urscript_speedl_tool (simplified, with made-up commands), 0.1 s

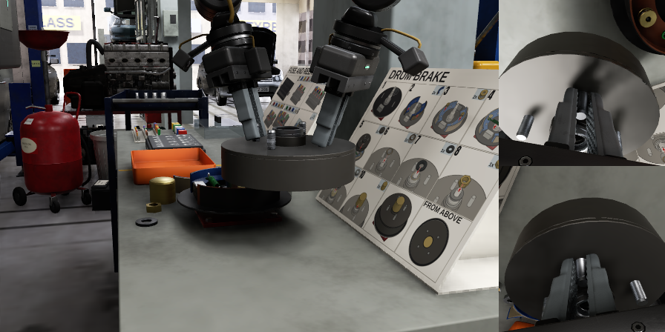R 103 99 668, -27 95 15, -49 0 -87, 11. L 8 99 721, 26 95 -15, 50 0 87, 11. Camera 274, 0 21 98, 100 0 0

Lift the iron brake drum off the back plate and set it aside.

right: speedl(in_tool([0.094, 0.024, 0.162, 0.00, 0.00, 0.00]), a=5)
right: rq_move(255)
left: speedl(in_tool([0.020, -0.026, 0.186, 0.00, 0.00, 0.00]), a=5)
left: rq_move(255)
